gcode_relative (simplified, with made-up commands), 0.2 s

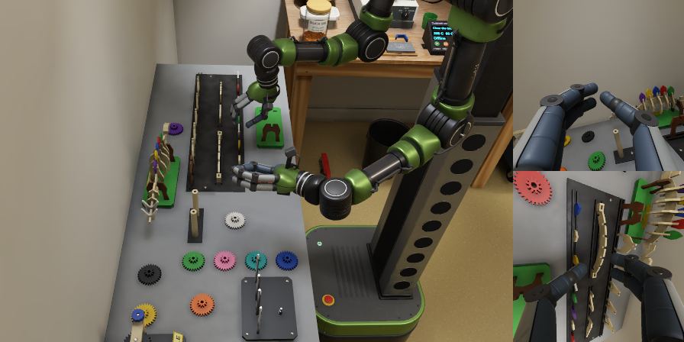R 504 -41 1011, 49 11 -86, 84 20 51, 31, tips 0 -25 145, 12 24 147, -12 24 146. L 524 282 1128, 99 -6 12, -1 -94 -34, 3, tips 0 11 146, 12 -10 147, -12 -10 147. Base. Camera 549 1067 1945, -6 -69 -72, -100 4 5

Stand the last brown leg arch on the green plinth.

T1 G91 G1 X15.1 Y10.2 Z4.7 A-6.0 B0.6 C16.9 S31.2
T2 G91 G1 X0.0 Y0.0 Z0.0 A0.0 B0.0 C0.0 S2.8
